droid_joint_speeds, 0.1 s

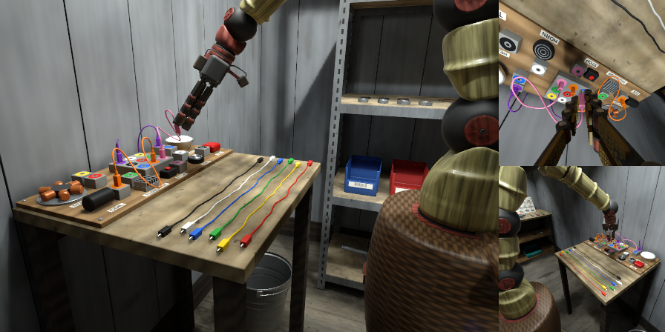R joints 7 14 7 106 40 34 -73, 684 20 155, 45 31 -84, -59 81 -2, 11. Torso joints 80. Base. Camera 192 737 310, 37 -87 -31, -92 -39 0

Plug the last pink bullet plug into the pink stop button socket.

[0.12, -0.12, 0.60, 0.04, 1.78, -0.22, -1.63, 1.00, 0.000, 0.000, 0.000, 0.00]
